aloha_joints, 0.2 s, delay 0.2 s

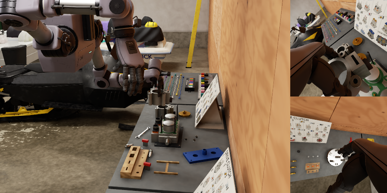R joints 1 118 97 -71 82 -137, 376 -457 1452, -40 23 -89, 71 -54 -46, 96, tips 15 -12 123, 26 105 124, 5 106 125, -16 106 122, -40 102 103. L joints -5 24 109 -13 -105 88, 364 488 1087, 0 0 -100, 0 -100 0, 81, tips 15 -1 125, 25 -94 126, 5 -100 125, -12 -42 56, -28 -39 51. Torso joints 697. Base. Camera 612 -1450 1753, -16 93 -33, 99 17 -2
[-0.082, 0.421, 1.901, -0.235, -1.826, 1.545, 0.85, 0.015, -0.001, 0.125, 0.025, -0.094, 0.126, 0.005, -0.100, 0.125, -0.012, -0.042, 0.056, -0.028, -0.039, 0.051, 0.011, 2.066, 1.697, -1.231, 1.431, -2.397, 1.00, 0.015, -0.012, 0.123, 0.026, 0.105, 0.124, 0.005, 0.106, 0.125, -0.016, 0.106, 0.122, -0.040, 0.102, 0.103, 0.697, 0.000, 0.000, 0.000]

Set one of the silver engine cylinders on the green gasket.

[0.145, 0.102, 1.698, -0.571, -1.787, 1.415, 0.70, 0.020, -0.054, 0.115, 0.023, -0.067, 0.125, 0.004, -0.069, 0.121, -0.012, -0.043, 0.055, -0.028, -0.040, 0.051, 0.012, 2.063, 1.700, -1.232, 1.430, -2.393, 1.00, 0.015, -0.012, 0.123, 0.026, 0.105, 0.124, 0.005, 0.106, 0.125, -0.016, 0.106, 0.122, -0.040, 0.102, 0.103, 0.698, 0.000, 0.000, 0.000]
